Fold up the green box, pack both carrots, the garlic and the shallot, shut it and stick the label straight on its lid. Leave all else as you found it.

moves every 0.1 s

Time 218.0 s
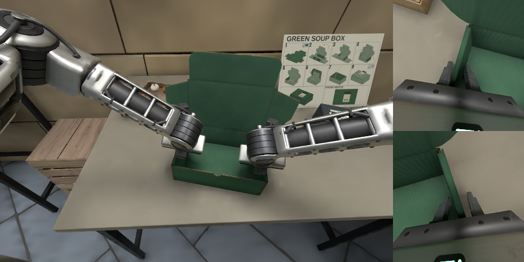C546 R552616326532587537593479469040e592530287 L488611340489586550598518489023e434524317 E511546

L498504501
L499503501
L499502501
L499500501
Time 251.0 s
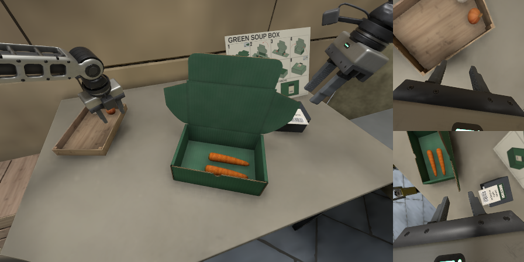C546 R571560339469595507520500598045e611512267 L424599366489597524574492567054e394522296 E511546

L456503532504512503500
L456504533504512503500
L456504533504511504500e506508506
L457504532504511504500e510509511
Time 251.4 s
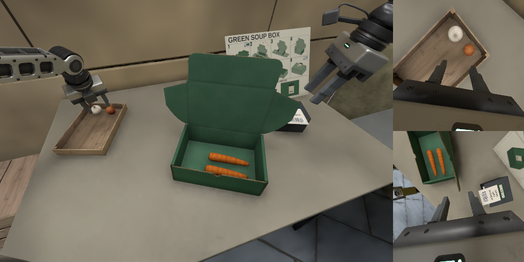C546 R571560339469595507520500598045e611512267 L405600380490595531584492553054e395526297 E511546

L460504530504511503500e512512512
L475502519503507502500
L492501507501503501500
hold
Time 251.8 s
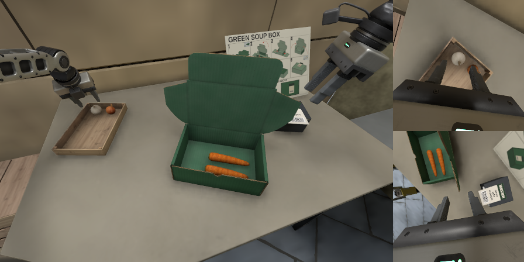C546 R571560339469595506520500598045e611512267 L393601389490593535590493543054e398529300 E511546

hold
L501500500
hold
L500506502
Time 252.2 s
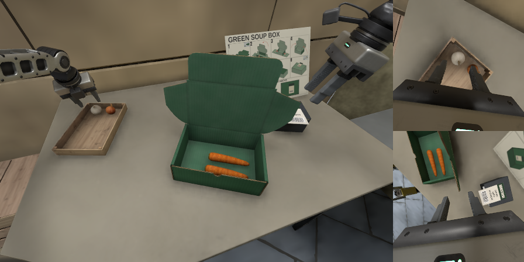C546 R571560339469595506520500598045e611512267 L394601389490593535590493543054e398529300 E511546

L500519505499500499500
L500527507498501499500
L499527508
L499522508
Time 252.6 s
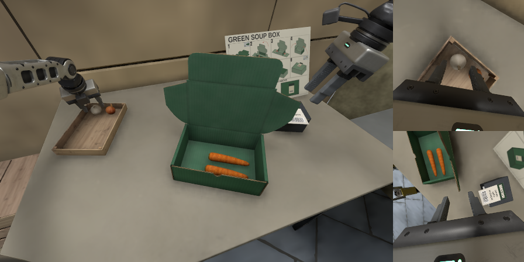C546 R571560339469595506520500598045e611512267 L393611391491594533590493543054e404537305 E511546

L498518506
L498512504
hold
L500500501
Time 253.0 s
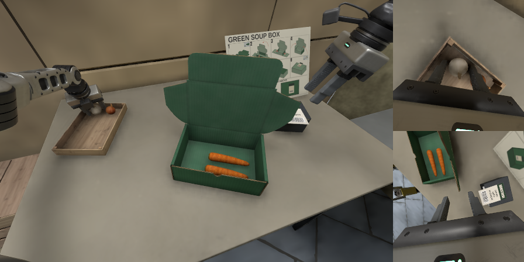C546 R571560339469595506520500598045e611512267 L393616393491594533590493543054e410542307 E511546

hold
L500500500500500500481
hold
L500500500
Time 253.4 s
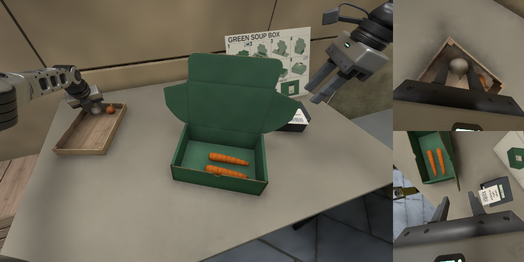C546 R571560339469595506520500598045e611512267 L393616393491594534590493543040e410542307 E511546

hold
hold
L500500500500500500494
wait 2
L500477500
L502455499
Re500500500 L511451489498500499500e477463488
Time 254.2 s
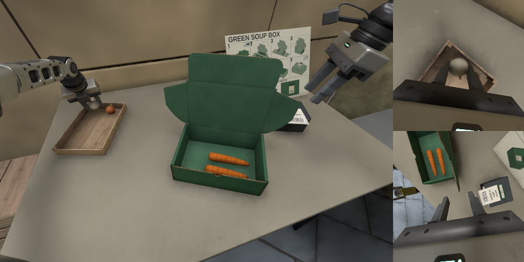C546 R571560339469595506520500598045e611512267 L393607393491594534590493543040e405536305 E511546

L523464479495501499500
L533479471494502499500
L540491467494502499500
L542496464494502499500
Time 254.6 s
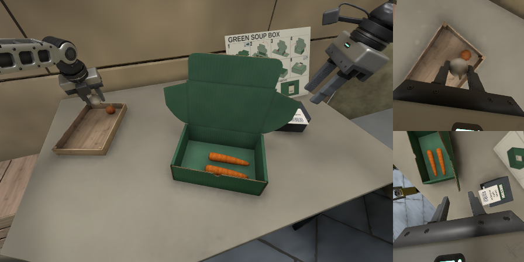C546 R571560339469595506520500598045e611512267 L407596382493596527591495541040e396525299 E511546

L543497464494503498500e491488490
L543497464494503498500
L543497464493502499500
L543497464493502499500
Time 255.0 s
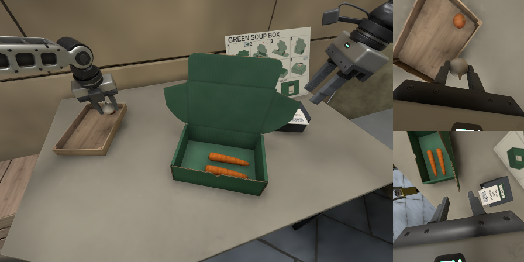C546 R571560339469595506520500598045e611512267 L425595366495598519592497538040e393521295 E511546

L543497464494502498500
L543497464494502498500e505492503
L543497464494502499500
L543496464493502499500
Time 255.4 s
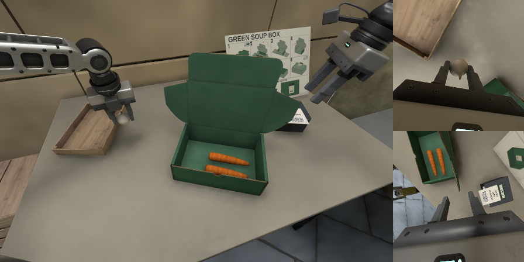C546 R571560339469595506520500598045e611512267 L443593351497599511593499536040e395518296 E511546

L543496465493502498500
L543497466494503498500
L545498469494503499500e522493516
L549498476e530491520
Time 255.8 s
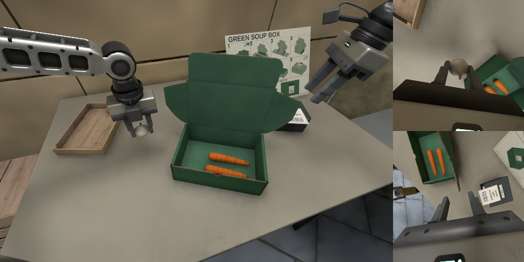C546 R571560339469595507520500598045e611512267 L462592336499600501595500532040e402516302 E511546

L552499483e535493521
L553500487499500499500e540496521
L554500489e542498519
L553503489e545500517
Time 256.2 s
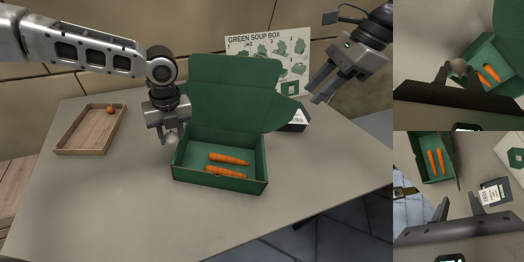C546 R571560339469595506520500598045e611512267 L485592329500600500595500532040e420514311 E511546

L549510490e544504514
L533527494
L516542498
L504545500
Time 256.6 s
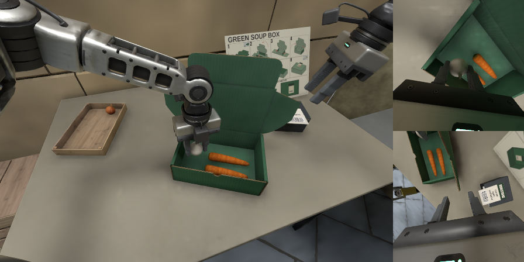C546 R571560339469595506520500598045e611512267 L500602326500600500595501532040e435519316 E511546

L500539500
L499530500
L499521500e504509501
L500511500
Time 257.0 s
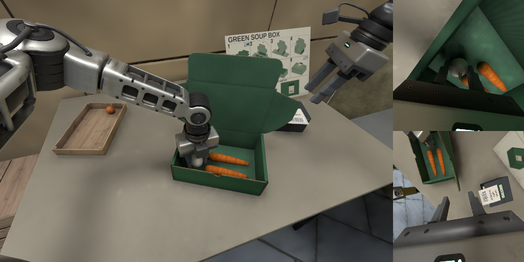C546 R571560339469595506520500598045e611512267 L500616326500600500595500532040e437527317 E511546

hold
hold
hold
L500501500500500500510
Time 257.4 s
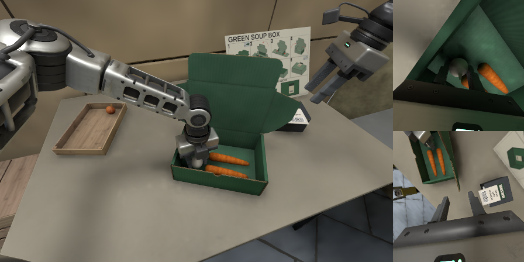C546 R571560339469595506520500598045e611512267 L501617326500600500595500532042e438527317 E511546

L500501500500500500509
hold
hold
L500487500
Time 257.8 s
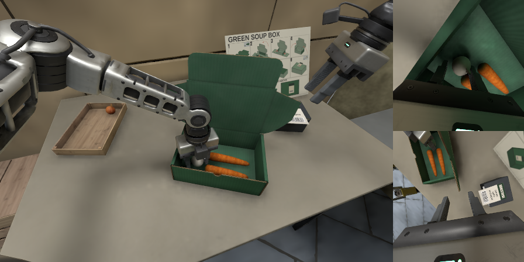C546 R571560339469595506520500598045e611512267 L500617326500600500595500532049e438527317 E511546

L500464500
L495450501
L486451503e478470492
L472464506
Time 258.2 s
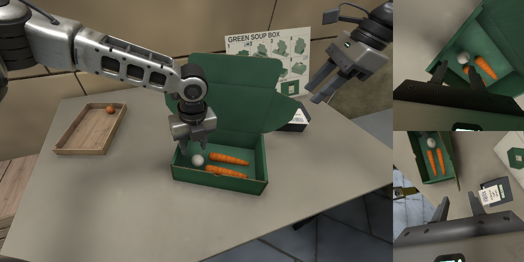C546 R571560339469595506520500598045e611512267 L496597327500600500595500532049e432517315 E511546

L457482509501499500500
L448495511502499500508
L445499512503498500500
L447500516503497500500e458500478
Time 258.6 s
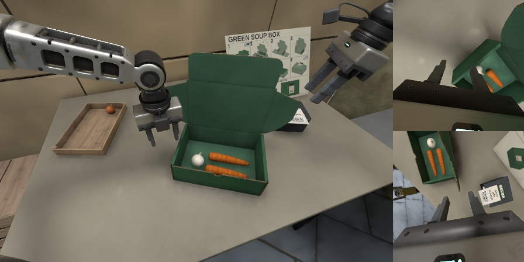C546 R571560339469595506520500598045e611512267 L474594332501600504594498534057e412515308 E511546

L450502523503496500500e466502480
L454503530504496500500e473506483
L457505535504497500500e482507488
L459506537504497500500e486507490
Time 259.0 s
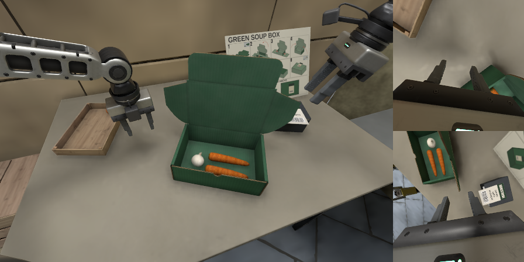C546 R571560339469595506520500598045e611512267 L454596346501600509592495539057e400517300 E511546

L459505538504497500500e490507493
L459505538504496500500e493506495
L459505538505496500500
L459505537505497500500
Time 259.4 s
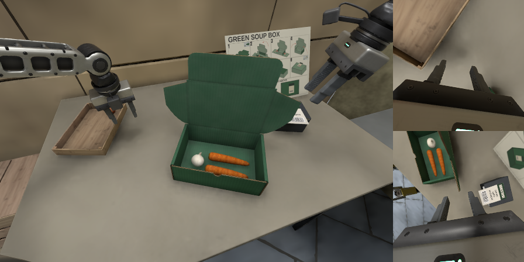C546 R571560339469595507520500598045e611512267 L436598362501599515590492543057e396520298 E511546

L459505538504497500500
L459505538504496500500
L460505538505496500500
L460505538505497499500e512510511
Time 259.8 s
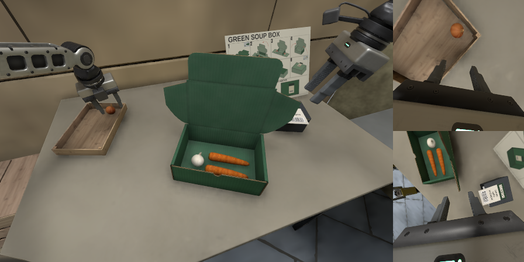C546 R571560339469595507520500598045e611512267 L418600379501598521587489547057e398525300 E511546

L460505538505497499500
L469503530
L485502514502499501500
hold
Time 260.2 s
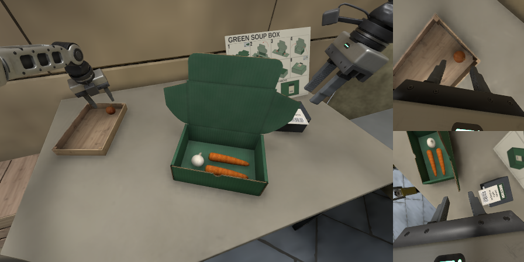C546 R571560339469595506520500598045e611512267 L408602388500597525586487549057e404530305 E511546

hold
hold
L501512504
L501524507
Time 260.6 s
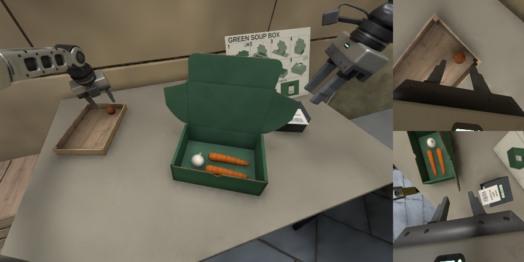C546 R571560339469595507520500598045e611512267 L408605389500597525586487549057e405531306 E511546

L501528507
L500524506
L500520505
L501515504500500499500
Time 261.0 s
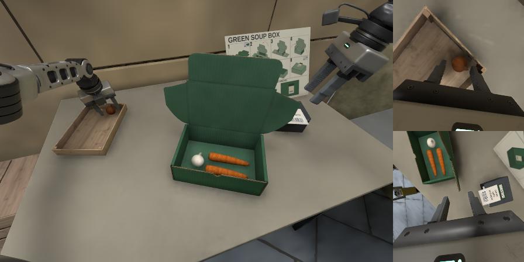C546 R571560339469595506520500598045e611512267 L408615392500597525586487549057e412540309 E511546

L500508502
L500503501
hold
L500500500500500500473
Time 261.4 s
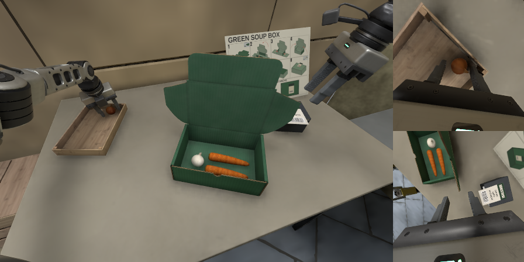C546 R571560339469595506520500598045e611512267 L408616392501597525586486549057e415542310 E511546

hold
hold
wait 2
L500499500500500500494
hold
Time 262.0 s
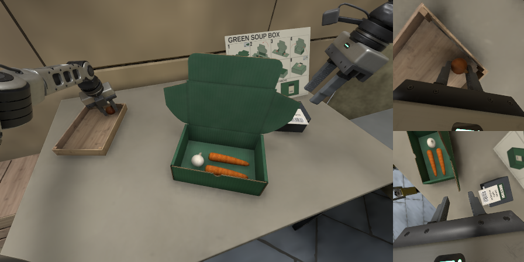C546 R571560339469595506520500598045e611512267 L408616392501597525586486549035e415542310 E511546

L500500500
hold
L500496500
L500477500
L502457498500500501500e481469495
